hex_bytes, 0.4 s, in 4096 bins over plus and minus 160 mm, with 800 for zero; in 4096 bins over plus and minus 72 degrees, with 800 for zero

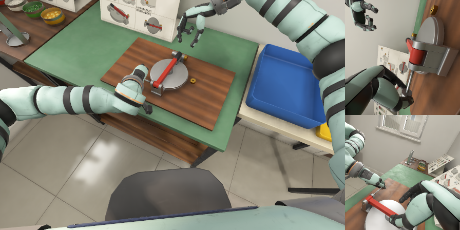R 50 321 419, -24 89 -40, -89 -4 45, 18, tips 13 18 105, 13 60 105, 5 37 62. L -124 435 370, -37 77 51, -43 35 -83, 8, tips 13 -25 104, 13 -54 105, 5 -38 52. Base. Head -5 54. Camera 503, 1 90 43, 100 -1 0

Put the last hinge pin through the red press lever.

800800800800800800C6080080080080080080080080080086C7FB7B0800800800FFF800800800800800800800800800800800800800800
